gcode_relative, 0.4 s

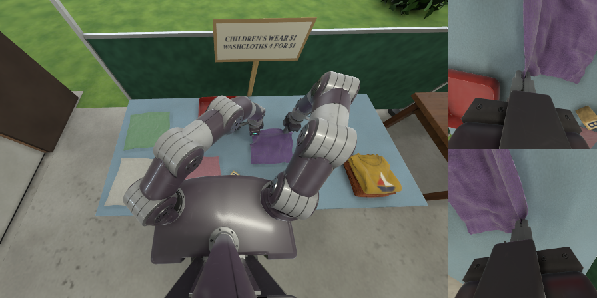R 457 -375 84, 7 -2 -100, 100 0 7, 2. L 450 -182 83, 13 -12 -98, -99 0 -13, 6. Base. Camera 2 -3 841, 42 -1 -91, -3 -100 0

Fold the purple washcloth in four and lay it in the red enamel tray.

T1 G91 G1 X42.2 Y-0.4 Z-35.8 A-0.4 B-1.3 C0.0 S0.0
T2 G91 G1 X41.6 Y1.0 Z-36.0 A-1.7 B-3.2 C0.0 S0.0
